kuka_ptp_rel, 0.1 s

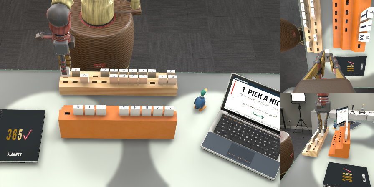R joints 15 2 23 92 -1 64 -101, 541 -139 211, -1 -1 -100, 100 -6 -1, 15. Torso joints 319. Camera 1821 -1 1590, -63 9 -77, 8 100 4

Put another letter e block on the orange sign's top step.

PTP_REL {A1 -0.63, A2 2.96, A3 -1.09, A4 -3.55, A5 0.00, A6 1.68, A7 0.62}
GRIP(8.0)
